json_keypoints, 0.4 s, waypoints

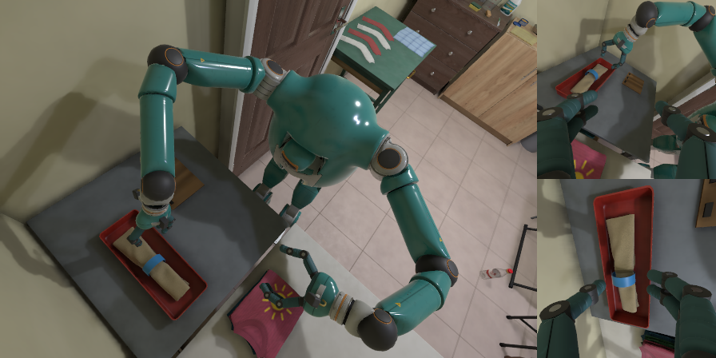R 628 -206 153, 30 -4 -95, -95 12 -30, 57, tips 0 -37 145, 12 36 147, -12 36 147. L 528 130 305, 0 -90 -43, -91 -18 38, 80, tips 0 49 146, 12 -48 147, -12 -48 147. Base. Camera 692 68 924, -49 -13 -86, -56 81 20
{"right": {"points": [592.8, -200.5, 267.1, 664.6, -210.2, 164.1, 592.1, -201.3, 141.2], "thumb": [0.0, -37.4, 145.2], "index": [11.5, 36.2, 146.6], "middle": [-11.5, 36.4, 146.9]}, "left": {"points": [527.8, 238.0, 356.5, 482.3, 120.6, 324.1, 572.8, 138.4, 286.1], "thumb": [0.0, 48.9, 145.7], "index": [11.5, -47.7, 146.6], "middle": [-11.5, -48.0, 146.8]}, "base": [0.0, 0.0, 0.000]}

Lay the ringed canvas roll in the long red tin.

{"right": {"points": [567.8, -197.0, 300.1, 639.4, -206.7, 196.9, 566.6, -197.8, 174.2], "thumb": [0.0, -37.9, 145.2], "middle": [-11.5, 37.0, 146.9]}, "left": {"points": [527.6, 238.0, 358.5, 481.8, 120.6, 326.1, 573.2, 138.6, 288.1], "thumb": [0.0, 49.2, 145.7], "index": [11.5, -48.0, 146.6], "middle": [-11.5, -48.4, 146.8]}, "base": [0.1, 0.0, 0.000]}
